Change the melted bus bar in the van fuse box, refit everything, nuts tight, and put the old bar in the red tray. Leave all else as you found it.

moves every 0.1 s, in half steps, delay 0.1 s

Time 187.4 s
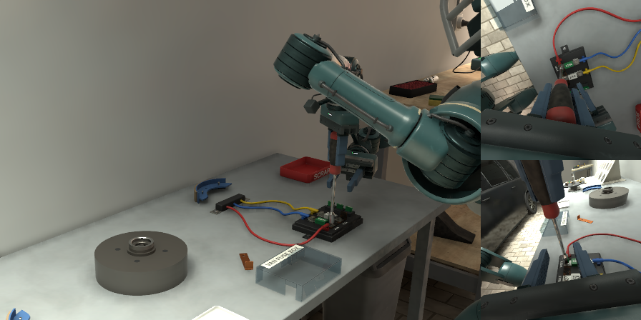C518 R564634612454530417412499548042e661606678 L560616602499600499459501591032e531545536

L500498500500478500500
hold
hold
R490500507
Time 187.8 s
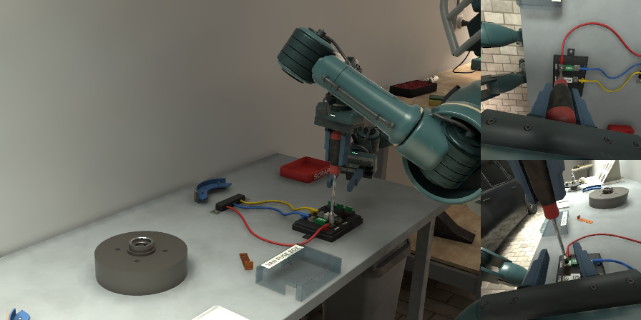C518 R564633612454530417412499548042e661606678 L560616602500600499434500575032e532543536

R479500517
R466500527
R459500532
R466500529 L500494500
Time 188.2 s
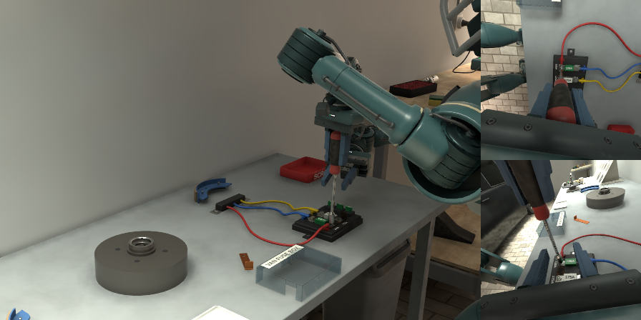C518 R560633615454530416412499548042e658607678 L560616602500600499434501575032e532543536

R476500520 L500488500
R487500510 L500482500
L500478500
L500478500
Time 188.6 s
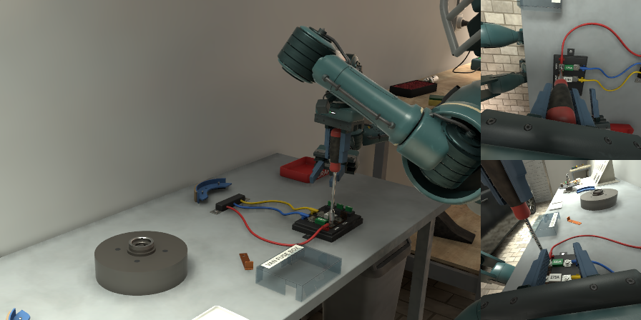C518 R554633620454530416412499548042e653607677 L560614602500600499434501575032e532543535

L499484502500508500500
L492492503499546497500
L486498507499586493500
L483502508501602492500
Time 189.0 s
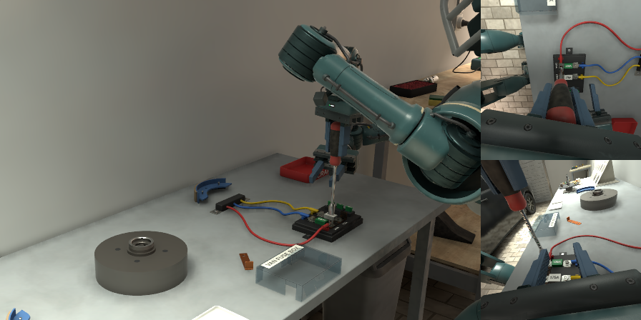C518 R554633620454530416412499548042e653607677 L559611603500600499446501584032e532543535

L483502508503606493500
L483500508505606493500
L483500508505608493500e488528503
L483500508505608493500e489526504
